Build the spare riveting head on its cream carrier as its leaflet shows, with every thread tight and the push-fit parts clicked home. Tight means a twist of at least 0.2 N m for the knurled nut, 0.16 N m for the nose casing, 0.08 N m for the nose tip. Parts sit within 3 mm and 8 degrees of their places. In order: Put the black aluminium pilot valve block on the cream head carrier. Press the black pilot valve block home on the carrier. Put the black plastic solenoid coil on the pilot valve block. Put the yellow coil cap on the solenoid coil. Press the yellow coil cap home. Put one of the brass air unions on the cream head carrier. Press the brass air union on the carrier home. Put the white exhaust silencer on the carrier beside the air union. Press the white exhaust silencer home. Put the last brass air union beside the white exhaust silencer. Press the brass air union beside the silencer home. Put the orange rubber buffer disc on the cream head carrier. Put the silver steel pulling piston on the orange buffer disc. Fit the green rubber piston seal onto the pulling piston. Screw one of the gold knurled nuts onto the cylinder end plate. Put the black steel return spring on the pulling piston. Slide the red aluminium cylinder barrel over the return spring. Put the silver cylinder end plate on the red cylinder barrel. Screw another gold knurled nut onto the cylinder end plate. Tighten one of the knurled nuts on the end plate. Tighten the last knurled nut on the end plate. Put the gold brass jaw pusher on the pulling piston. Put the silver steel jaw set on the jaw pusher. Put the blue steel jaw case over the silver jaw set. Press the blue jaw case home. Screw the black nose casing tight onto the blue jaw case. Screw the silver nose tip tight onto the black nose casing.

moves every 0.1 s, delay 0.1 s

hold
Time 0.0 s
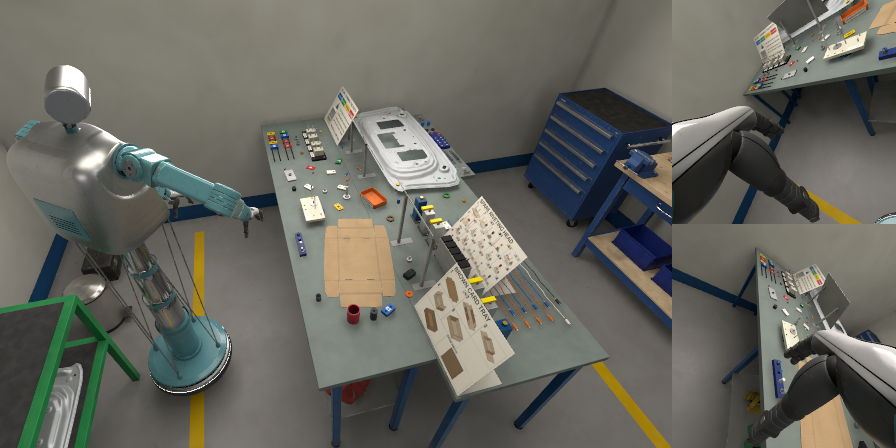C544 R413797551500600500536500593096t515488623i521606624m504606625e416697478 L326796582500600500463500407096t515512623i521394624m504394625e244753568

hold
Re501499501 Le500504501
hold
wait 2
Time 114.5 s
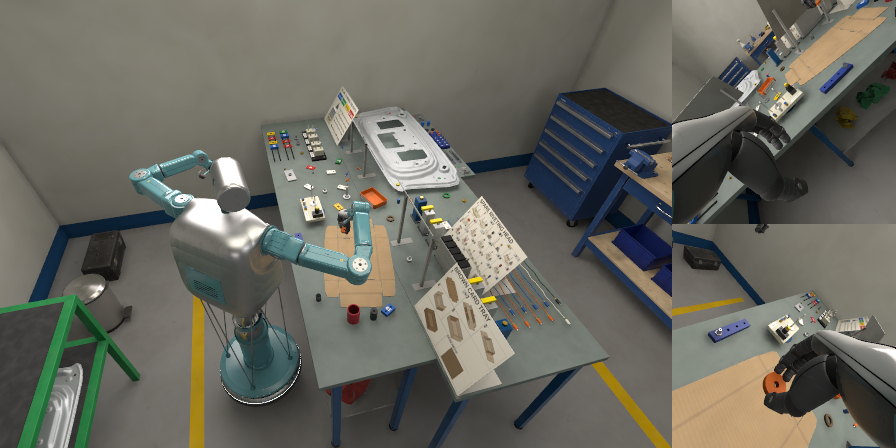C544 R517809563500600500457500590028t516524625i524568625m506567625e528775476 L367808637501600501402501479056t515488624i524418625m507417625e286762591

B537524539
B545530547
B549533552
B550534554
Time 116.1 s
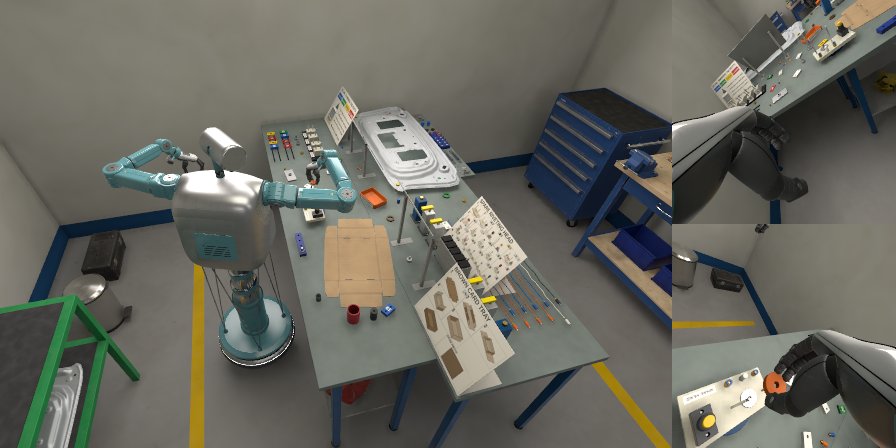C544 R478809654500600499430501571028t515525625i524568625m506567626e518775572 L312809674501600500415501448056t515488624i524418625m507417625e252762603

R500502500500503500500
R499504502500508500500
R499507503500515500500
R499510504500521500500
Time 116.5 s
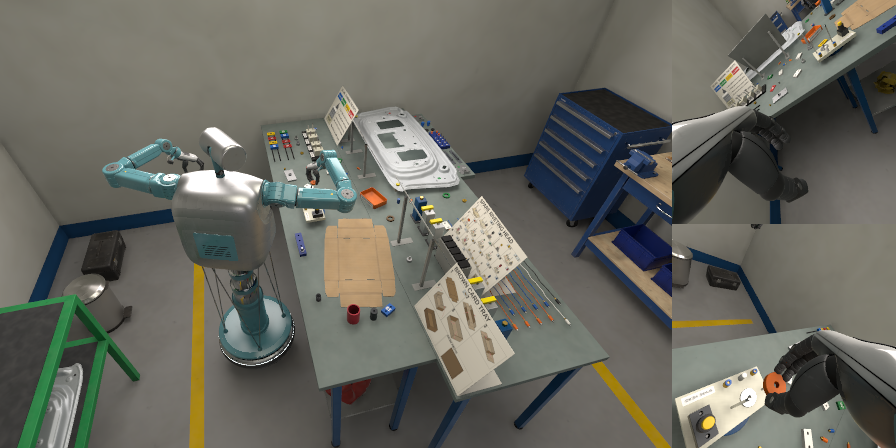C544 R477810654500600499435501576028t515525625i524568625m506567626e518774571 L312809674501600501415501448056t515488624i524418625m507417625e252762603

R499513505500526500500
R499516507500530500500
R499516507500533500500t501505499m500497499
R498517507501534500500t501506498i500497499m500496498
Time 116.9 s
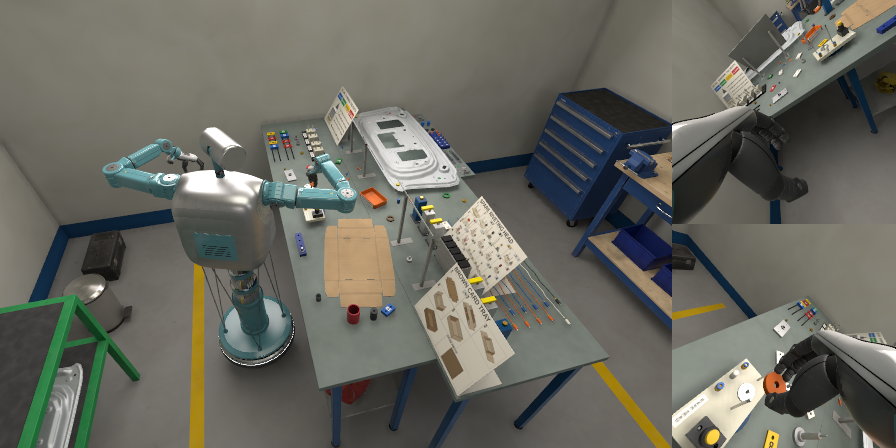C544 R477816656500600499470501595028t515525625i524568625m506567626e518775571 L312808674501600501415501448056t515488624i524418625m507417625e252762603

R498516507501534499500
R498516507500534499500t500506499
R498516508500534500500m500497499
R498517507500534500500
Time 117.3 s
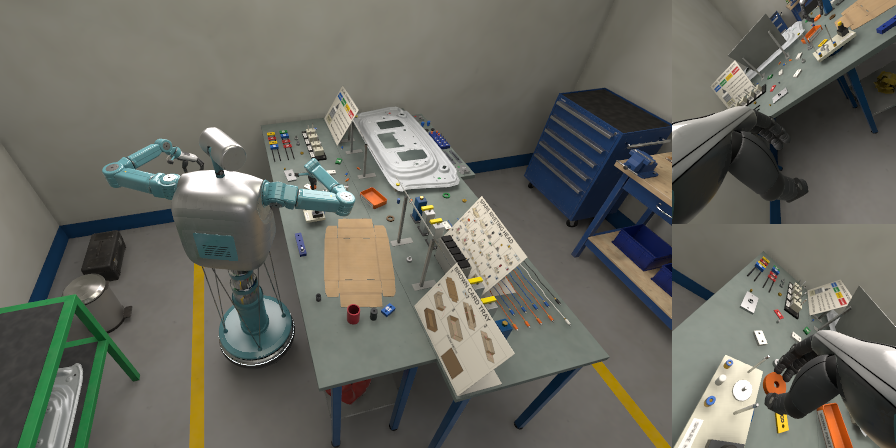C544 R476823659500600499518501598028t515524624i524567625m506566625e514788578 L312808674501600501415501448056t515488624i524418625m507417625e252762603

R499517507500534499500
R499517507500534499500
R498517507500533499500
R498517507499533499500
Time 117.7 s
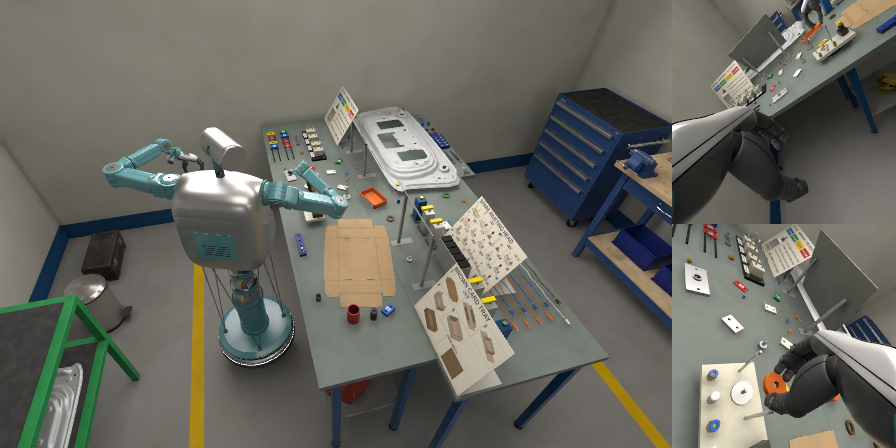C544 R476830662499600500562500578028t515524625i524567625m506566625e504801589 L312808674501600501415501448056t515488624i524418625m507417625e252762603

R499518506499531499500
R499520505499527499500e478515520
R499523504500521499500e484510513
R499525503500514500500
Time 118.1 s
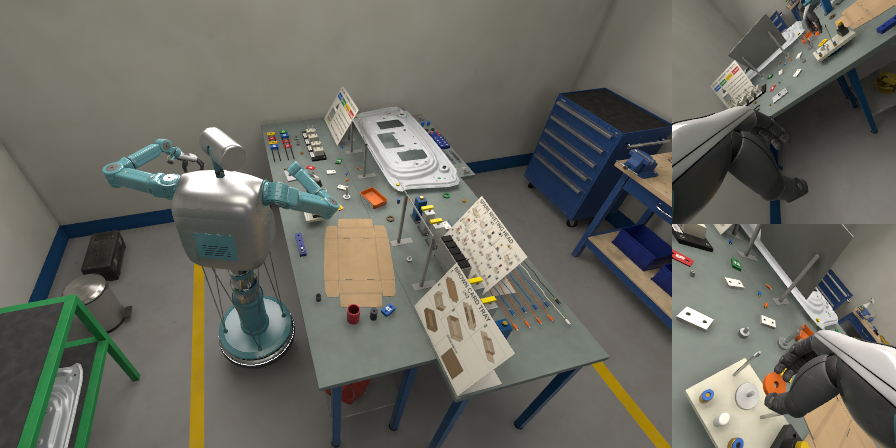C544 R475838665500600499589500546028t515524625i524567625m506566625e495808597 L312808674501600501415501448056t515488624i524418625m507417625e252762603

R499526501500507500500
R500524500500503500500t501506499m500498500
R501517500t501505499i500498500
R500511500m500498499
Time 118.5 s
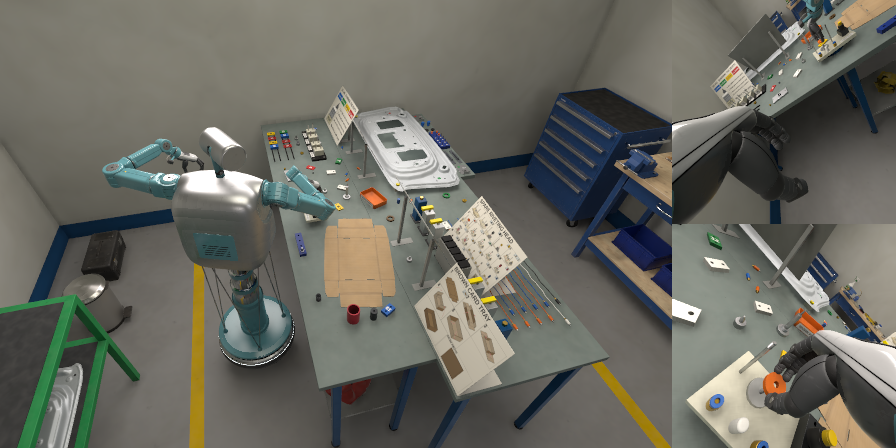C544 R475848665500600499593500537028t515524625i524568625m506567626e492811596 L312808674501600501415501448056t515488624i524418625m507417625e252762603

hold
R500502500t500505499
R500500500
hold
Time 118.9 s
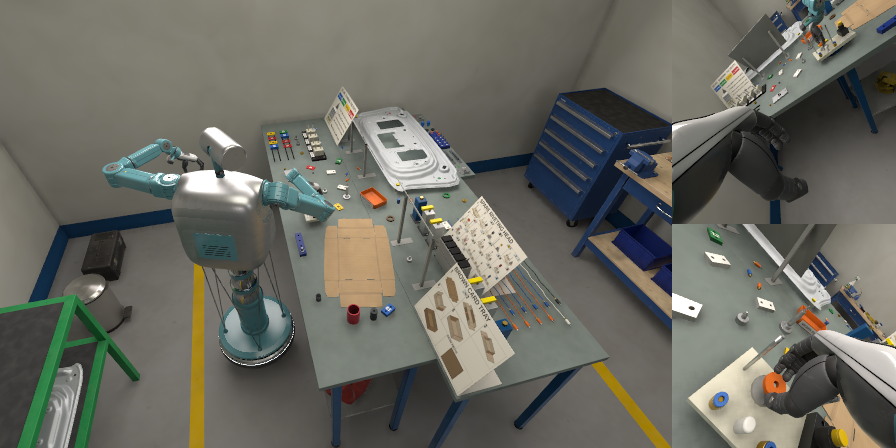C544 R475850665500600499593500537028t516524624i524568626m506567625e492812596 L312808674501600501415501448056t515488624i524418625m507417625e252762603

hold
R500500499502500499500
R500501498504500498500
R500505498504500498500
R500509499
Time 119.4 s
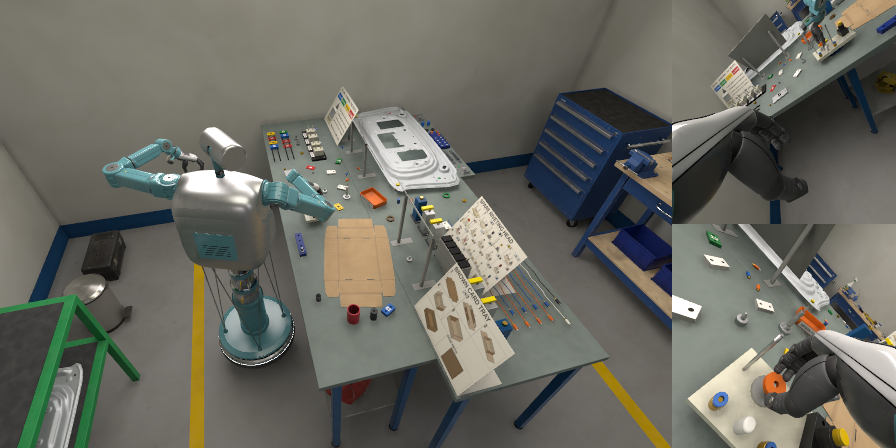C544 R475850665502600503593497537028t516524624i524568626m506567625e492812594 L312808674501600501415501448056t515488624i524418625m507417625e252762603

R500512500
R500513500
R500509500
hold
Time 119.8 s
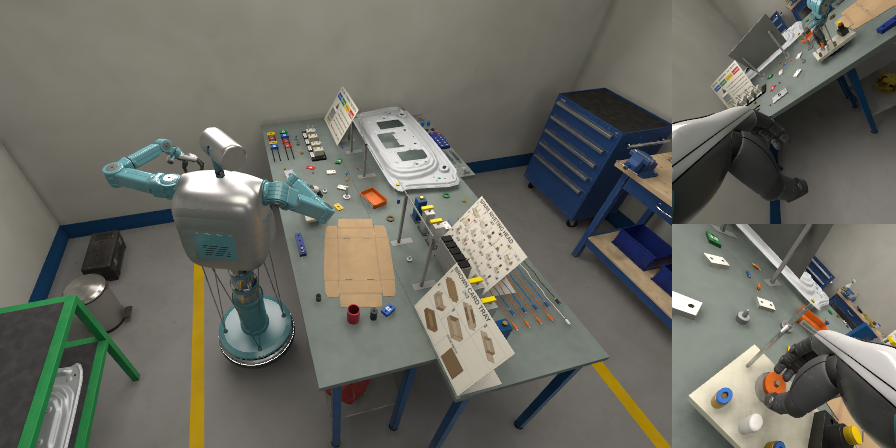C544 R475855665502600504593497537028t516524624i524568626m506567625e492814593 L312808674501600501415501448056t515488624i524418625m507417625e252762603

R500500500
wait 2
Rt500502500i500499500m500499500
R500500500500499500500t500501500i500499500m500499500
Rt500499500i500501500m500501500
R500500500500500500500t500499500i500502500m500502500
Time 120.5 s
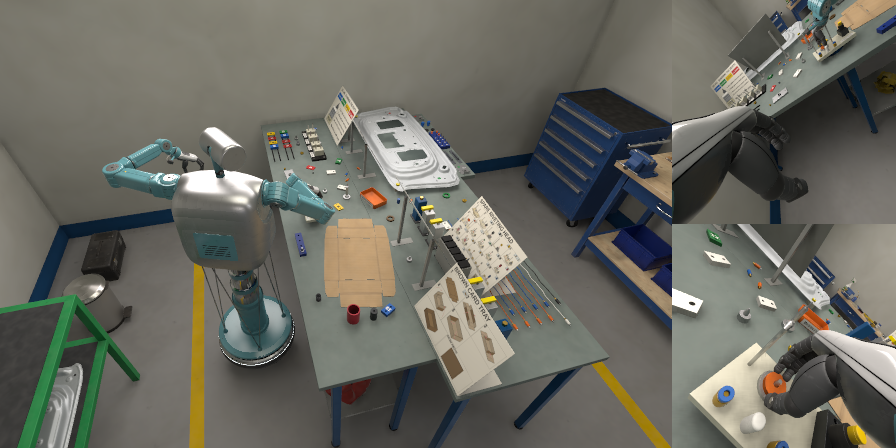C544 R475855665502600504593497537030t515523625i524569626m506568625e492814593 L312808674501600501415501448056t515488624i524418625m507417625e252762603

R500496500t500498500i500503500m500503500
R501490501t500497500i500503500m500503500
R504482502t500495500i500506500m500506500
R508477505499500500500t500505500i499495500m500496500
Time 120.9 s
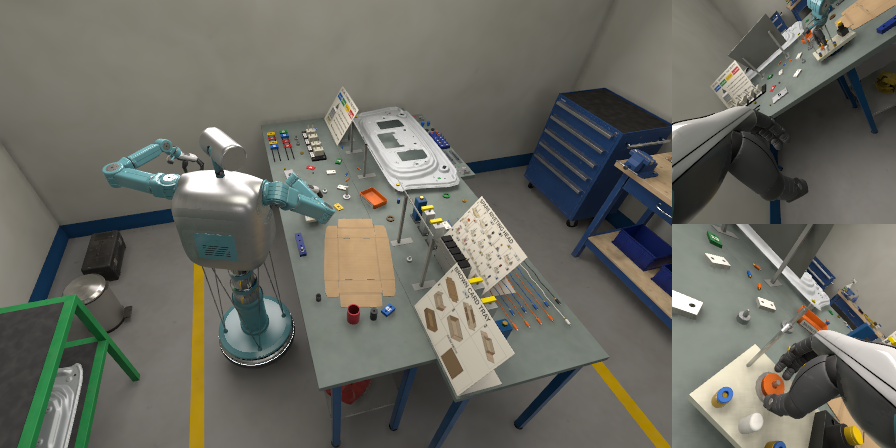C544 R475852665502600504593497537036t515521625i524572626m506571625e493813594 L312808674501600501415501448056t515488624i524418625m507417625e252762603

R518476510t500506499i499495499m500497499e510486508
R528478515t500508499m500496499e512483507
R538482520499500501500t500503500i500497500m500497500e512482505
R544487524t500502500i500498500m500499500e510483506
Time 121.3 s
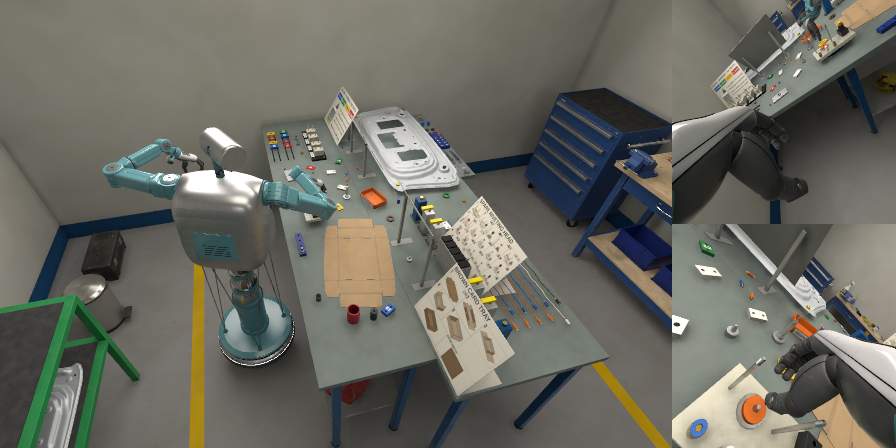C544 R484843670502600503593497537026t515527624i523568625m506568625e497806597 L312808674501600501415501448056t515488624i524418625m507417625e252762603

R548490525499500501500t500499500i500499500
R549491526t500502500i500499500m500499500
R549490526499500500500t500504499i500498500m500498500
R548491525t500501500i501500500m500500501
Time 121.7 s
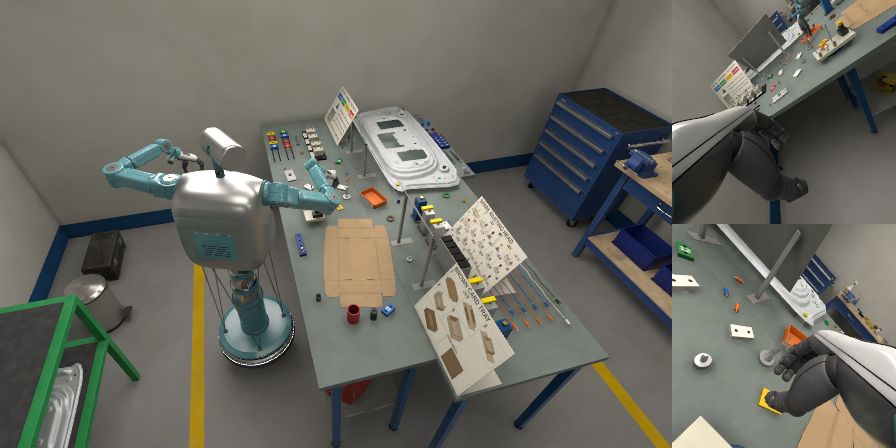C544 R504839680500600501593499537024t516528624i524566625m506567625e499800601 L312808674501600501415501448056t515488624i524418625m507417625e252762603

R543492523500500500500t500498500i500501500
R537493520500500500500
R526495514
R516497509
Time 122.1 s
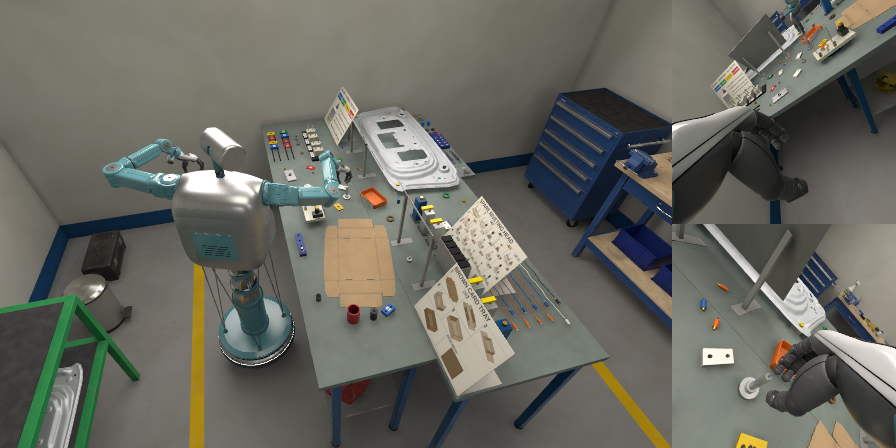C544 R521835689499600499593501537024t515527624i524566625m506567626e498795608 L312808674501600501415501448056t515488624i524418625m507417625e252762603

R507499504
hold
R500501500
hold
